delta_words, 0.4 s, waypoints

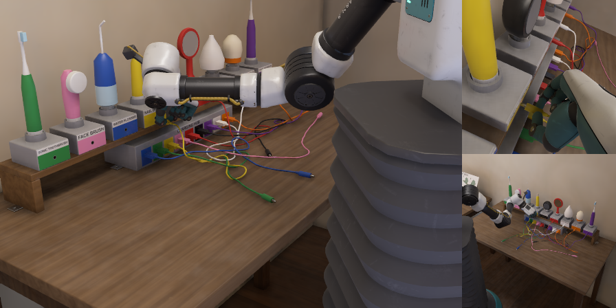R -159 444 1289, -29 94 18, 55 1 83, 0, tips 17 34 107, 19 53 109, 6 45 62, -10 43 55, -22 42 50. Base. Camera 533, 0 38 93, 100 1 0

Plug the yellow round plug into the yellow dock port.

R right 2 up 1 near 2 tipaway 1 close 1t503521486i505478482m500500500r500500500l501499500 B500500500
